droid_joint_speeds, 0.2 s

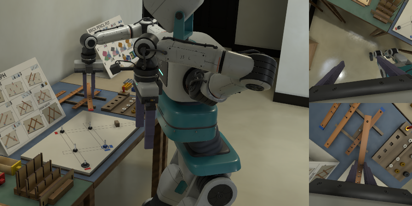R joints 92 88 -98 107 88 -84 111, 370 -475 90, 0 -1 -100, -100 3 0, 21. L joints 24 120 -2 119 126 -96 24, 282 403 321, 0 0 -100, 0 -100 0, 128. Torso joints 339. Base. Camera 530 1625 942, -20 -90 -39, -98 20 4

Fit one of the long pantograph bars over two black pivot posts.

[0.64, -0.55, -0.71, 0.31, 0.05, 0.08, 0.66, 1.00, 0.00, 0.00, 0.00, 0.00, 0.00, 0.00, 0.00, 0.00, 0.001, 0.000, 0.000, 0.00]
